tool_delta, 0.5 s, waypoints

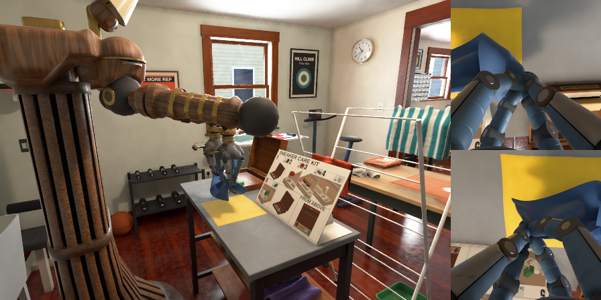R 16 377 1009, 4 100 -8, 34 7 94, 1, tips 0 -5 181, 16 2 177, 2 16 179, -8 5 183. L -61 377 1165, -2 100 7, -94 -5 35, 3, tips 0 8 183, 9 -3 176, 2 -15 178, -5 -3 181. Base. Camera 539, -1 22 98, 100 3 0

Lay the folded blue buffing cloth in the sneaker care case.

R605606484499501501499t500516492i487498493m498483491r524496487 L392606511499500500497t500466479i472503479m498532477r542503469 B500500500
